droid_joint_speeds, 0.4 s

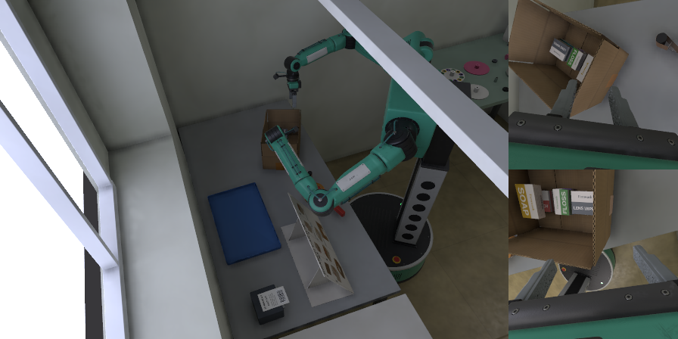R joints 93 41 -96 90 105 -77 24, 637 -183 256, -6 26 -96, 37 -89 -27, 110. L joints 61 45 -54 100 95 -80 73, 603 156 261, 1 -58 -81, -44 73 -52, 46. Torso joints 688. Base. Camera 211 1464 1635, 26 -61 -75, -95 -30 -8

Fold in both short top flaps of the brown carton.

[-0.07, -0.50, 0.06, -0.70, 0.17, 0.02, 0.21, 0.00, 0.11, -0.24, -0.23, 0.10, -0.48, 0.01, -0.24, 0.58, 0.008, 0.000, 0.000, 0.000]
